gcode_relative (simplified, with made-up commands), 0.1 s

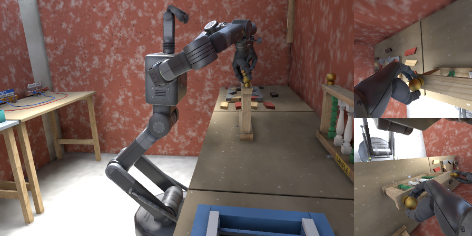R 409 -153 1090, 44 -16 -88, -46 80 -38, 31, tips 15 23 124, 24 68 126, 6 68 125, -10 40 58, -21 39 53. L 413 246 1090, -47 0 -88, -69 -61 37, 31, tips 16 -23 124, 24 -69 125, 6 -69 125, -10 -41 57, -22 -41 52. Base. Camera 368 -1399 1267, -22 94 -27, 98 21 -6

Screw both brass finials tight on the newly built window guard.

T1 G91 G1 X0.3 Y0.5 Z-0.5 A-0.1 B0.0 C-12.2 S15.9
T1 M100 (ring) -0.4 1.3 -0.5
T2 G91 G1 X-0.6 Y-0.3 Z0.3 A-0.1 B0.0 C-11.0 S16.0
